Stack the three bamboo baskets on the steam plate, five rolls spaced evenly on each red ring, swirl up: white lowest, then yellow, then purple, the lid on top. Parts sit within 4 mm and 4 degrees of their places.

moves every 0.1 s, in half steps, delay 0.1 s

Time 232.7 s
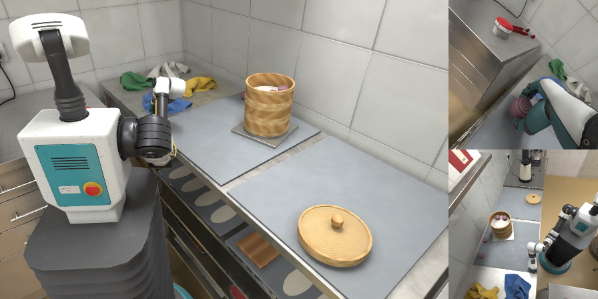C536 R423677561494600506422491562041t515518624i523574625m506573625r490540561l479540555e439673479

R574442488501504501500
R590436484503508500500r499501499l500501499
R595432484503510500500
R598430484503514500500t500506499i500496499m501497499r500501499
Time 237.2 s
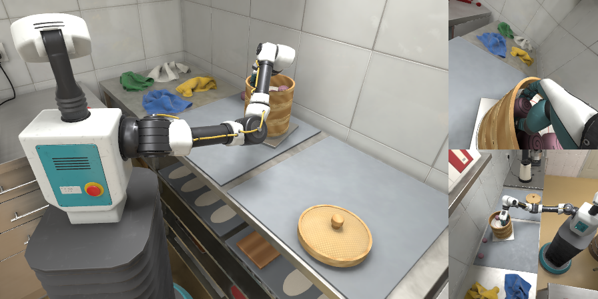C536 R534638546496600507455492589036t515520624i524572625m506571625r490541559l479541553e517635463

Rt500497500i500504500m500504500
Rt500495500i500505500m500506500
Rt500493500i500508500m500509500r500500502l500499502
R497492497t500495500
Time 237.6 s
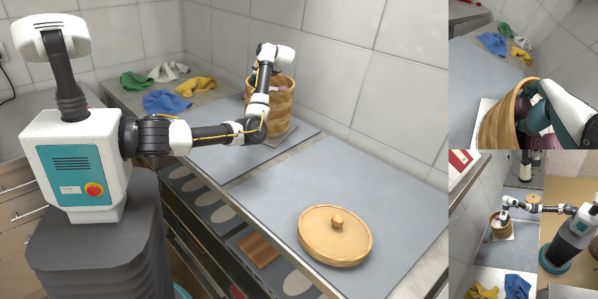C536 R534638546496600508455492589047t515515624i524577625m506577625r490541559l479541554e517635463

R497486497
R497476497r500500502l500500502
R497468497
R497460500500504500500r500500502l500500502
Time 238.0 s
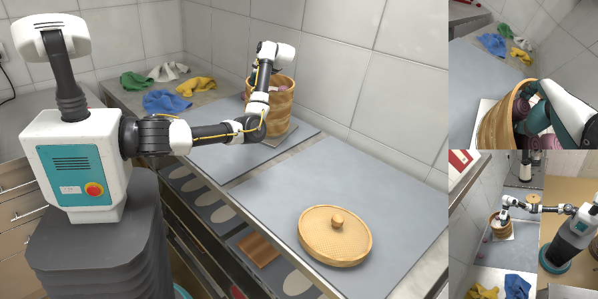C536 R534636546496600508455491589053t515512624i524581625m506581625r490541562l478540556e517634464

R496456501501510499500r500500502l500500502
R494460503503522500500
R497468503504532499500r499500502
R497474503504538499500l500499501
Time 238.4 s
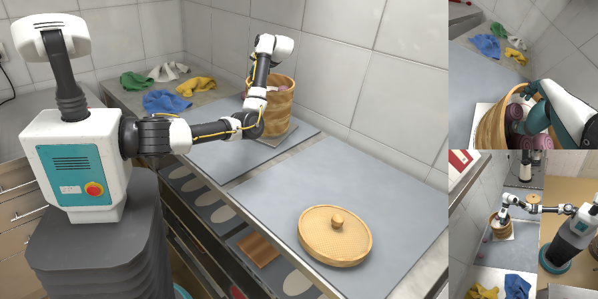C536 R534629547497600509464491593054t515512624i524581625m506581625r490541564l478540558e515632467

R497476506504538499500
R494476506504538499500r500499501
R494476508504538499500l501500501
R494476506504538499500
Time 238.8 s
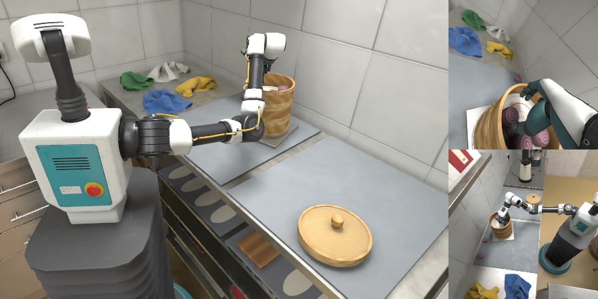C536 R534624548501599512492488599054t515512624i524581625m506581625r490540566l478539559e515635467

R496478507504538499500
R496476507503538497500
R494476508503538497500
R493476507501532499500
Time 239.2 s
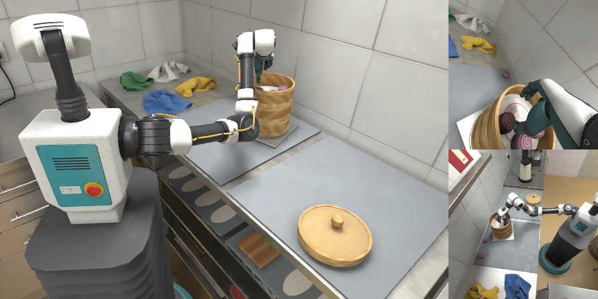C536 R534620550505599514517485597054t515512624i524581625m506581625r490540566l479539560e510637472

R496478507501526499500
R497484503
R497492500501506499500
hold
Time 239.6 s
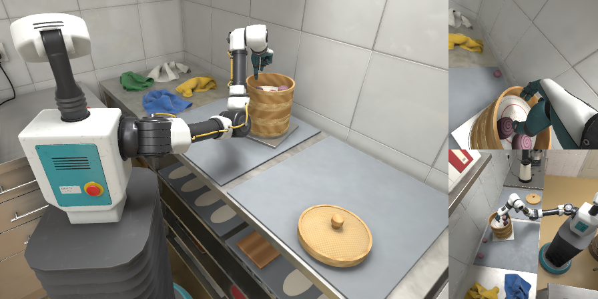C536 R533618552507599514528485595054t515512624i524581625m506581625r490540566l479539560e505637477

R499496496500500500500
hold
hold
B502500499
